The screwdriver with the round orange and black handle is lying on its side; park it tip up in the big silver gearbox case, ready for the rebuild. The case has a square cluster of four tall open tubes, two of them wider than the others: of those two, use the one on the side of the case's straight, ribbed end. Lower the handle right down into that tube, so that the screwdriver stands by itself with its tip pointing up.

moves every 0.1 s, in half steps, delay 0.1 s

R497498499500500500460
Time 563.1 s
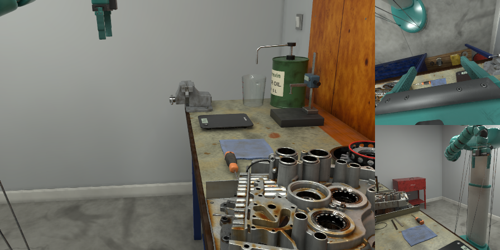C519 R429526536500600500495500600110e421468482

R503500497500498500460
R513506495501494497460
R534512489502486495460
R554520484503476492480
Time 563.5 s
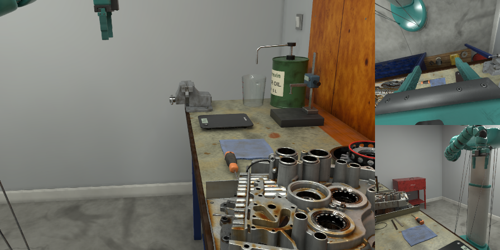C519 R432527535501600501490500599070e423469481

R570526477505470492500
R579530472505468490500e539548463
R583530470506466489500
R580532469505464490500
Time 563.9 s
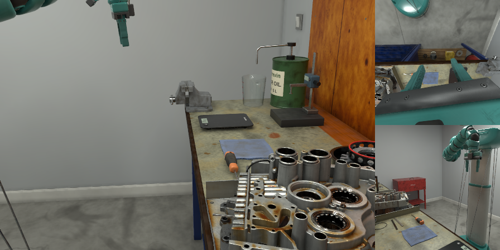C519 R447532530507600504470498595065e428474476

R583530464505466490500
R579530461505466490500
R579530461506466489500
R580530456506466489500
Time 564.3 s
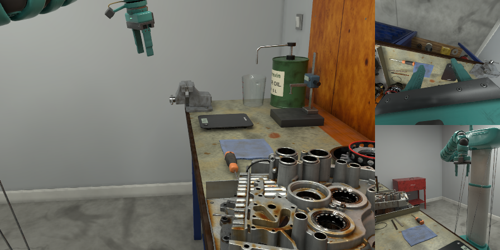C519 R464539523512599510446498584065e436480466

R577532455506464489500
R576530453506464489500
R576530452506466489500
R574530448504466488500
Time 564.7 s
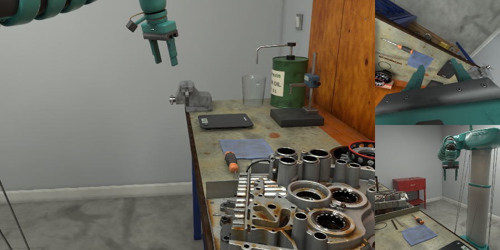C519 R482546513516597519426499567065e444485454

R572530447504466488500
R571530445506464489500
R569530441506464489500
R569530439506466489500
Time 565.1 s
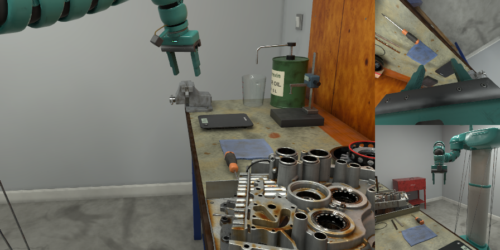C519 R498553502517595527411503546065e452491442

R565532436505466490500
R565530434505466490500
R564530432506466487500
R560532432506464487500
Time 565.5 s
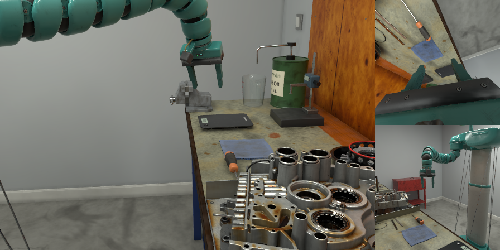C519 R512560488516592535403509523065e460498429

R557530431505466490500e537554451
R551526433503468490500
R540520448503476492500
R526510467502484493500
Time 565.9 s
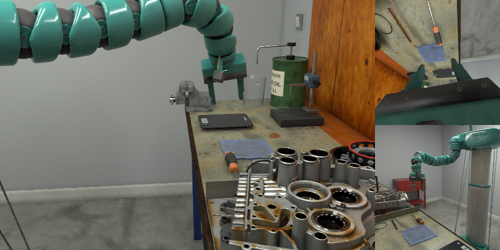C519 R525566474514590542401515500065e468508418

R511506485500492496500
hold
R498500501
R497498503500500500500
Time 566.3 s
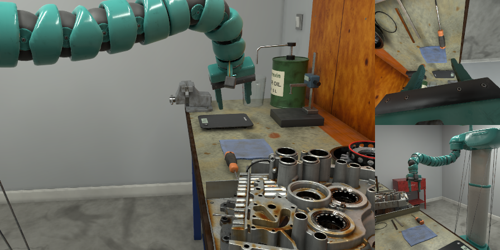C519 R528568470514589543402518494065e470510415

R496498501
hold
R496502501
R498512501e504510500
R497526503e504522500
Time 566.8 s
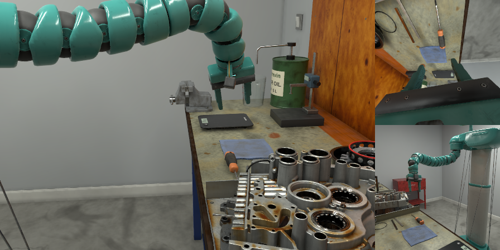C519 R528568470514589543402518494065e470510415

R497538503e504536500
R499546503e503546501
R498552501e503552501
R497542503e503542501
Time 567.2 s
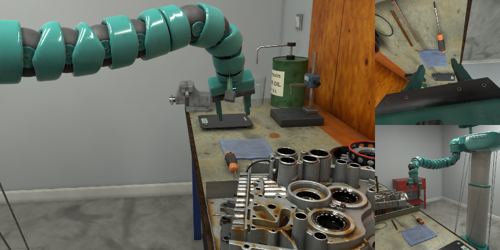C519 R528578470513589543402517494065e470517415

R497538503e503538501
R498536501e504538500
R498534501e504538500
R497532503e503534501
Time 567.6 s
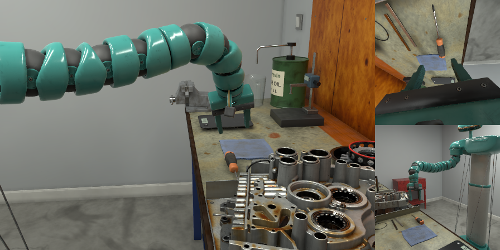C519 R528586470513589543402518494065e470526415

R497536503e503536501
R498542501e503542501
R498538501e504540500
R496532501e504536500
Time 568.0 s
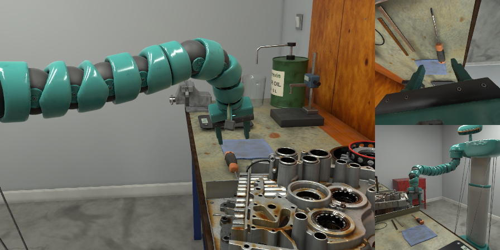C519 R528595470513589543402517494065e470534415

R496528501e504530500
R496526501e504526500
R497524503e504522500
R497528503e504528500
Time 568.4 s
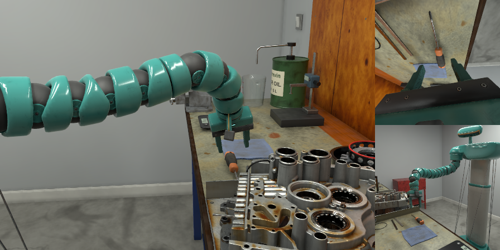C519 R528601470513589543402518494065e470541415

R498526501e502530499
R498514501e502522499
hold
hold
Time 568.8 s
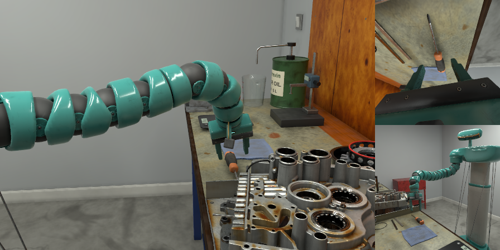C519 R528605470514589543402518494065e470547415

hold
hold
hold
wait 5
R498508507500500500475
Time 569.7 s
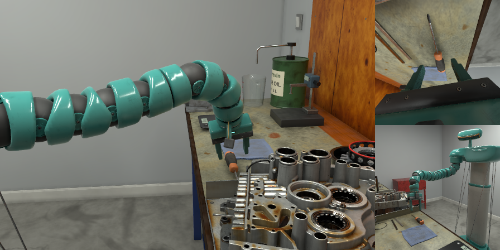C519 R528605470513589543402518494065e470547415

R499520513
R500534523500502500500
R503544529
R504542526499502498500
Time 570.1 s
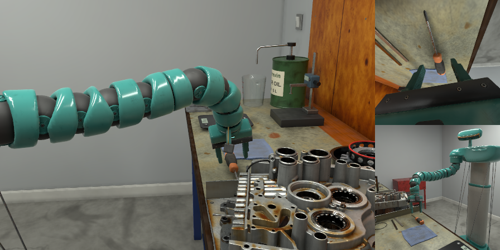C519 R528611474513589544402517495053e471548417

R502536521
R501524515499502498500
R501518513
R501512508
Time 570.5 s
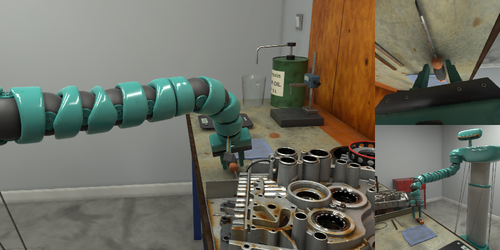C519 R529618477514589543402517496040e472551422

R500508506
R497504503
hold
hold
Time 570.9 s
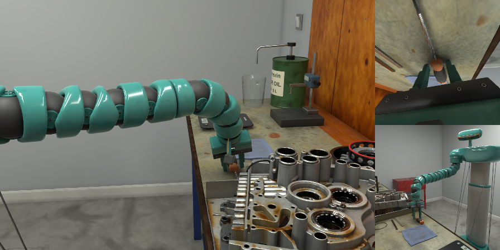C519 R529620478514589543402518496040e472552423

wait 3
R497498503
R495496504
hold
hold
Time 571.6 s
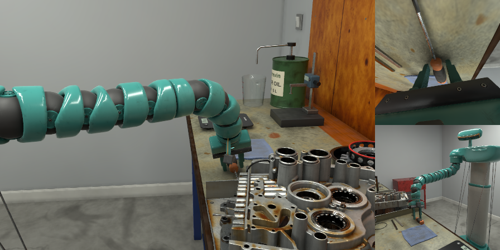C519 R529620479514589543402518496040e472552423

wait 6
R498498501500500500460
hold
hold
hold
hold
R496500501
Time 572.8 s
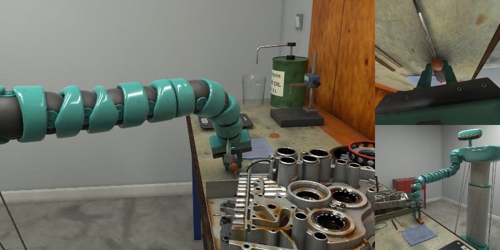C519 R529620478514589543402518496027e472552423

R496498501
R496490501
R497478499497500499500
R500456494491498499500
R501438487484498498500
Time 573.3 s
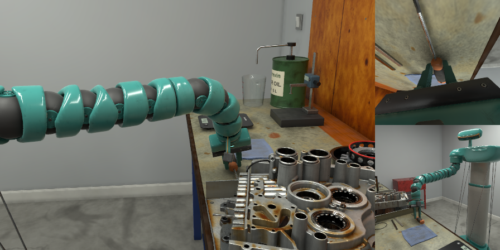C519 R529618478514589542402518496027e472550423

R504428481476496494500
R503426475469494493500
R504422473465492492500
R507420469462492491500e495458549
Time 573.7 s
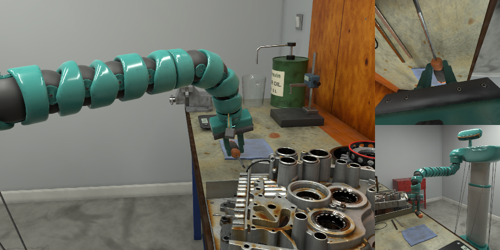C519 R530604474517594528403520490027e472534427

R509422467460492492500e492486552
R512426459460494492500
R511428457460494492500e491456555
R512426453462494491500e489466549
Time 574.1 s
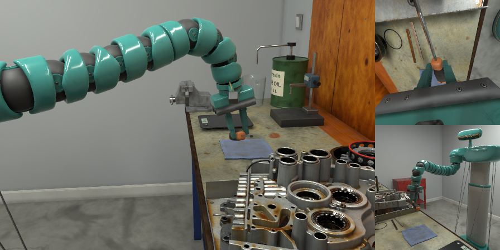C519 R532588467522597503405522479027e470524436

R512430448462494491500e489464549
R515428445460492492500e487440550
R513436446460492490500e486446548
R514442443460494490500e482462543
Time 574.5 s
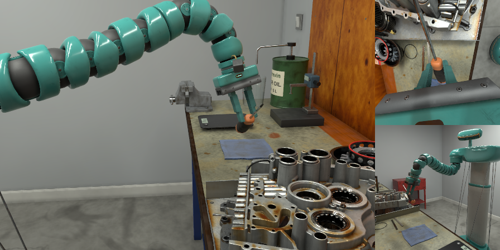C519 R536573456529593479408521468027e468516446

R514448441460494492500e484486532
R516452440462492491500e489516528
R519458437462492491500e494538517
R517462438460492490500e498550516
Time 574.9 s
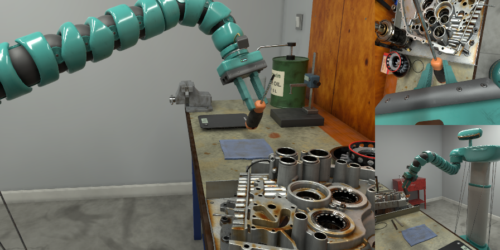C519 R540562444536582456411517458027e465512452

R516468436460494490500e498560511
R516478440462494489500
R516482442462494491500
R517490444460494492500
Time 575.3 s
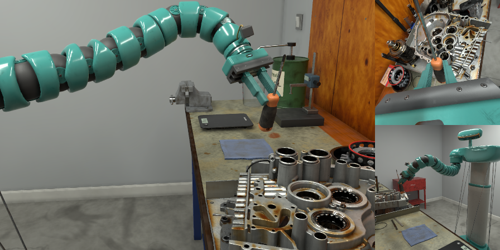C519 R545555431545565438414511449027e464525455

R516490447462494491500
R514494454467492491500
R510490466476494492500
R503496480483498496500
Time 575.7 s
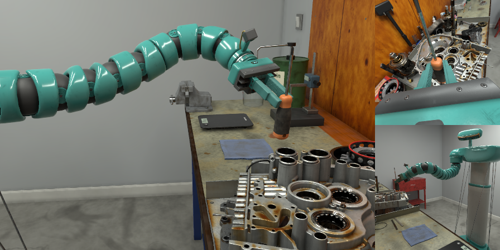C519 R549553420551544426418502443027e464539453

R499496492
hold
hold
hold
hold
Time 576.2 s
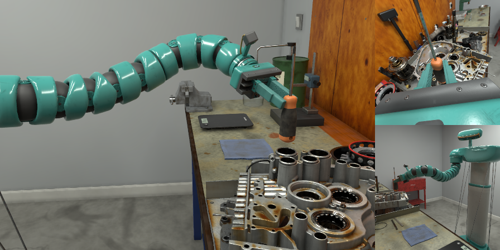C519 R550553417553538424418499443027e464543452

R498504501
R498514501
R498528501
R498536501
R498540501
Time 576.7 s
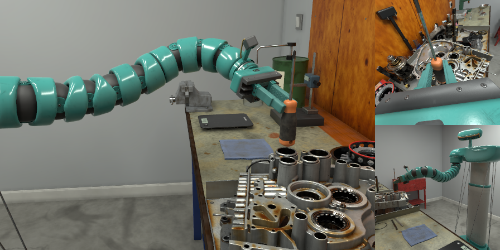C519 R550556417553538424418499443027e464545452

R496542501
R496540501
R498536501
R498528501
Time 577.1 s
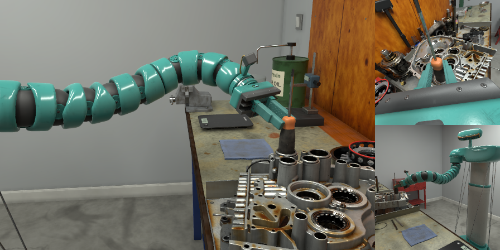C519 R550566417553538424418499443027e463552452

R498520501
R496512501
R496506500
hold
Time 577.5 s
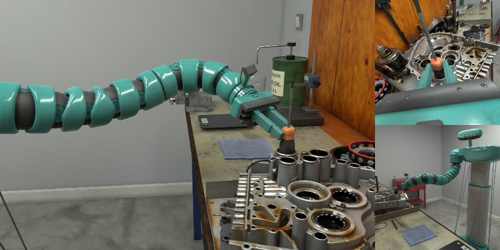C519 R550571417553538424418499443027e463555452

R498498501
hold
hold
R498498501499500498538
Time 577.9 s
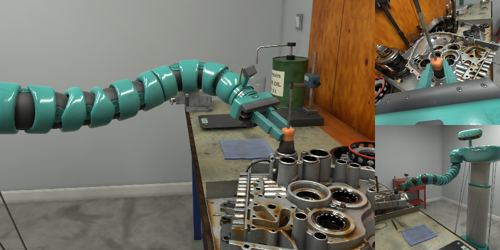C519 R550571417553538424418499443027e463555452

hold
hold
hold
hold
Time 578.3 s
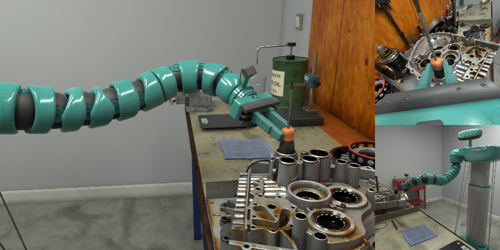C519 R550571417553537424418500443028e463555452

hold
R496498501
R492494507
R485490517
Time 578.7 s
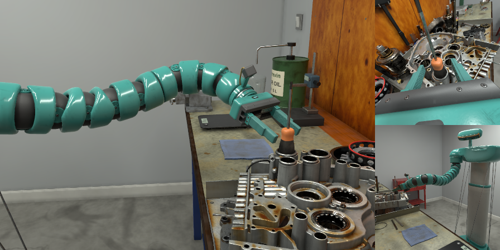C519 R550571417553537424418500443065e462555452

R476482533
R467474547
R462464557
R460458558
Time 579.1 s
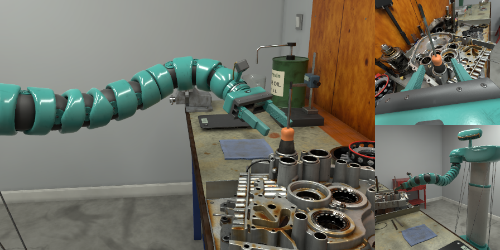C519 R546568423553537424418500443065e459555456

R461454554
R464454550
R470464539
R480474525
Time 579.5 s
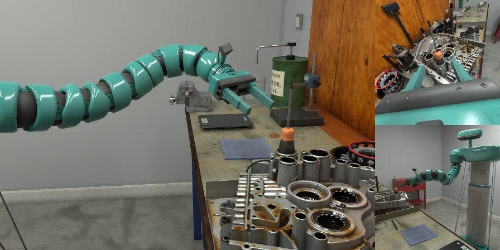C519 R538559435553537424418500442065e454551464

R492486512500500500500
R497494503
hold
hold
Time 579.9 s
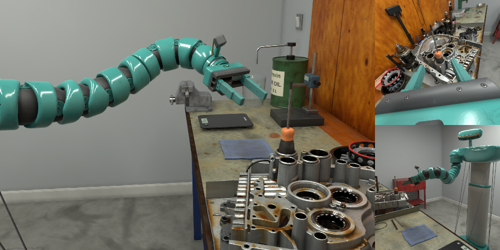C519 R535556438553537424418500443065e452549467

hold
hold
hold
hold
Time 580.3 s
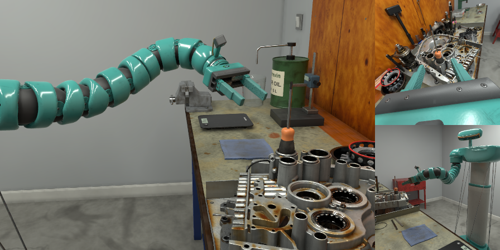C519 R535556438553537424418500443065e452549467

hold
hold
hold
hold
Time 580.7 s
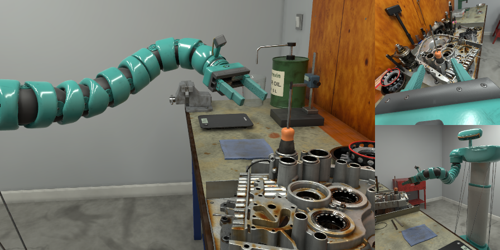C519 R535556438553537424418500443065e453549467

done
